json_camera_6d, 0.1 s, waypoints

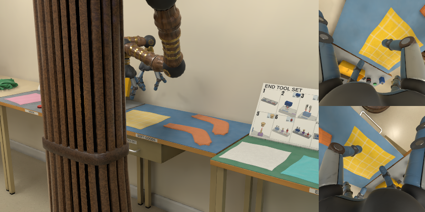R -193 -60 2103, 1 97 24, -72 -16 67, 83, tips 0 -52 179, 144 0 160, 0 50 179, -144 0 160. L -63 -123 2334, 0 97 25, 72 18 -67, 84, tips 0 53 179, 144 0 160, 0 -51 179, -143 0 160. Base. Camera 795, 0 -97 -26
{"right": {"position": [-0.193, -0.060, 2.103], "rotation": [-0.693, 0.181, -0.698, -0.721, -0.164, 0.674], "gripper": 0.083, "thumb": [0.000, -0.052, 0.179], "index": [0.144, 0.000, 0.160], "middle": [0.000, 0.050, 0.179], "ring": [-0.144, 0.000, 0.160]}, "left": {"position": [-0.063, -0.123, 2.334], "rotation": [0.694, -0.184, 0.696, 0.720, 0.176, -0.672], "gripper": 0.084, "thumb": [0.000, 0.053, 0.179], "index": [0.144, 0.000, 0.160], "middle": [0.000, -0.051, 0.179], "ring": [-0.143, 0.000, 0.160]}, "base": [0.000, 0.000, 0.000]}

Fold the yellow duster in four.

{"right": {"position": [-0.220, -0.069, 2.132], "rotation": [-0.692, 0.183, -0.699, -0.722, -0.177, 0.669], "gripper": 0.083, "thumb": [0.000, -0.051, 0.178], "index": [0.146, 0.000, 0.157], "middle": [0.000, 0.052, 0.179], "ring": [-0.146, 0.000, 0.157]}, "left": {"position": [-0.063, -0.123, 2.334], "rotation": [0.694, -0.184, 0.696, 0.720, 0.177, -0.672], "gripper": 0.084, "thumb": [0.000, 0.052, 0.179], "index": [0.145, 0.000, 0.158], "middle": [0.000, -0.052, 0.179], "ring": [-0.145, 0.000, 0.158]}, "base": [0.000, 0.000, 0.000]}
